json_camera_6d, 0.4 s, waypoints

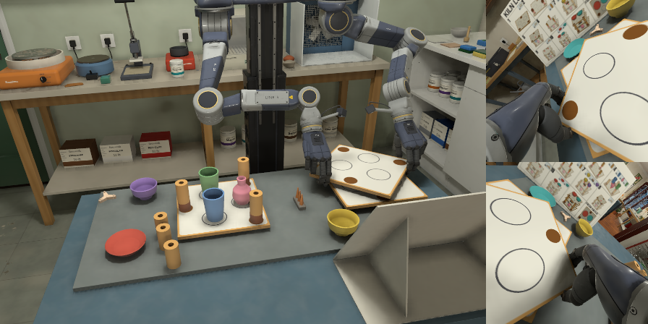R 234 44 1148, 1 87 49, 16 48 -86, 43, tips 4 16 123, 21 81 125, 6 67 123, -10 40 62, -21 39 56. L 505 10 1190, 6 87 49, -21 -47 86, 43, tips 6 -17 123, 21 -82 125, 6 -68 123, -10 -40 62, -21 -39 56. Base. Camera 649, -3 -88 -48
{"right": {"position": [0.234, 0.044, 1.148], "rotation": [0.987, -0.090, 0.132, 0.159, 0.478, -0.864], "gripper": 0.043, "thumb": [0.004, 0.016, 0.123], "index": [0.021, 0.081, 0.125], "middle": [0.006, 0.067, 0.123], "ring": [-0.010, 0.040, 0.062], "little": [-0.021, 0.039, 0.056]}, "left": {"position": [0.505, 0.010, 1.190], "rotation": [-0.977, 0.150, -0.152, -0.206, -0.472, 0.857], "gripper": 0.043, "thumb": [0.006, -0.017, 0.123], "index": [0.021, -0.082, 0.125], "middle": [0.006, -0.068, 0.123], "ring": [-0.010, -0.040, 0.062], "little": [-0.021, -0.039, 0.056]}, "base": [0.000, 0.000, 0.000]}

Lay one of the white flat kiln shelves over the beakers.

{"right": {"position": [0.182, 0.020, 1.135], "rotation": [0.995, -0.078, 0.069, 0.098, 0.479, -0.872], "gripper": 0.031, "thumb": [0.015, 0.027, 0.123], "index": [0.023, 0.073, 0.125], "middle": [0.006, 0.071, 0.124], "ring": [-0.009, 0.040, 0.058], "little": [-0.021, 0.040, 0.053]}, "left": {"position": [0.434, 0.000, 1.150], "rotation": [-0.984, 0.115, -0.134, -0.173, -0.471, 0.865], "gripper": 0.030, "thumb": [0.015, -0.028, 0.123], "index": [0.023, -0.072, 0.125], "middle": [0.006, -0.071, 0.124], "ring": [-0.010, -0.040, 0.058], "little": [-0.021, -0.039, 0.053]}, "base": [0.000, 0.000, -0.001]}
